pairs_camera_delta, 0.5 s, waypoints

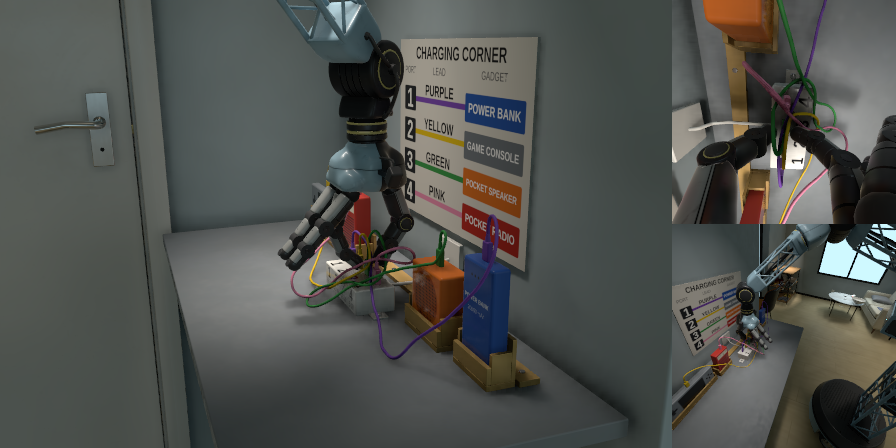R 49 46 1033, 2 96 26, -95 10 -30, 17, tips 0 -22 175, 30 124 157, 0 19 177, -30 121 160. Camera 393, -2 -96 -27

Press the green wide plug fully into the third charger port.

position x=+0 y=+3 z=-3 rotation rx=+0.3 ry=+0.4 rz=+0.4 grip=+2 thumb thumb_x=+0 thumb_y=+1 thumb_z=+0 index index_x=+0 index_y=+1 index_z=-1 middle middle_x=+0 middle_y=+1 middle_z=+1 ring ring_x=+0 ring_y=+5 ring_z=-4
